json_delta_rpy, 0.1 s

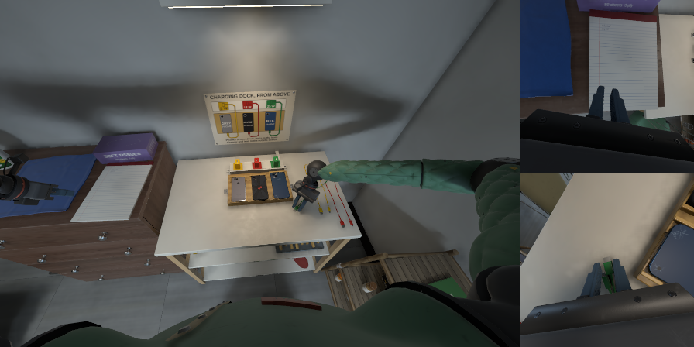R 566 -230 817, -32 35 -88, 74 67 0, 22. L 568 620 1067, 46 -13 -88, -26 -96 1, 13. Base. Head -6 50. Camera 136 -5 1611, 64 -7 -77, -10 -99 0

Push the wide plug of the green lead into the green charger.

{}
